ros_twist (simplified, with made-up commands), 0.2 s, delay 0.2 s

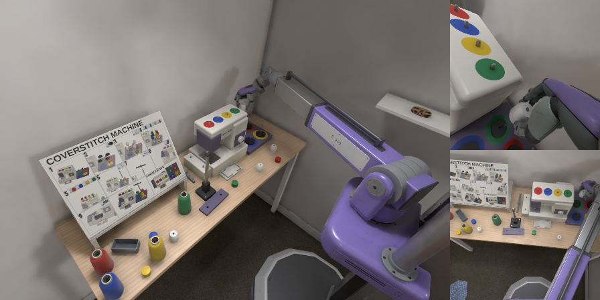R 773 -287 241, 0 1 -100, 95 31 0, 30, tips 15 23 122, 25 69 123, 6 68 122, -8 28 65, -17 31 57. Base. Camera 203 705 921, 41 -63 -66, -79 -61 8

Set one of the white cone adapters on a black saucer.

twist: {linear: {x: 0.020, y: -0.017, z: -0.134}, angular: {x: 0.00, y: 0.00, z: 0.00}}
gripper: {position: 0.016}
thumb: {thumb_x: 0.000, thumb_y: 0.000, thumb_z: 0.000}
index: {index_x: 0.000, index_y: 0.000, index_z: 0.000}
middle: {middle_x: 0.000, middle_y: 0.000, middle_z: 0.000}
ring: {ring_x: 0.000, ring_y: 0.000, ring_z: 0.000}
little: {little_x: 0.000, little_y: 0.000, little_z: 0.000}
cmd_vel: {linear: {x: 0.000, y: 0.000}, angular: {z: 0.00}}
